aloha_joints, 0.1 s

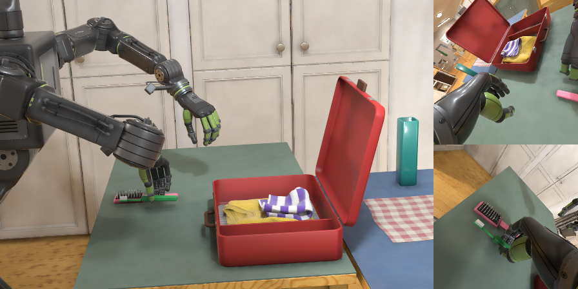R joints 68 15 -102 106 54 -43 9, 317 109 37, 7 0 -100, 0 100 0, 11, tips 16 35 124, 21 61 126, 4 60 125, -12 58 122, -28 58 109. L joints 104 71 -123 115 78 -30 7, 457 256 145, 8 -1 -100, -75 66 -6, 30, tips 15 -24 124, 21 -69 125, 4 -70 125, -12 -70 122, -28 -72 109. Torso joints 418. Base. Camera 456 -1635 672, 2 96 -28, 100 -4 -5
[1.809, 1.234, -2.138, 2.011, 1.364, -0.526, 0.116, 0.31, 0.015, -0.024, 0.124, 0.021, -0.069, 0.125, 0.004, -0.070, 0.125, -0.012, -0.070, 0.122, -0.028, -0.072, 0.109, 1.181, 0.267, -1.783, 1.852, 0.945, -0.756, 0.164, 0.11, 0.016, 0.035, 0.124, 0.021, 0.061, 0.126, 0.004, 0.060, 0.125, -0.012, 0.058, 0.122, -0.028, 0.058, 0.109, 0.418, 0.000, 0.000, 0.000]

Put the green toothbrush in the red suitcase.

[1.809, 1.234, -2.138, 2.011, 1.364, -0.526, 0.116, 0.32, 0.015, -0.024, 0.124, 0.021, -0.070, 0.125, 0.004, -0.070, 0.126, -0.012, -0.070, 0.121, -0.027, -0.072, 0.109, 1.199, 0.274, -1.774, 1.869, 0.965, -0.768, 0.164, 0.00, 0.017, 0.052, 0.118, 0.020, 0.050, 0.121, 0.004, 0.055, 0.123, -0.012, 0.056, 0.121, -0.028, 0.057, 0.109, 0.418, 0.000, 0.000, 0.000]
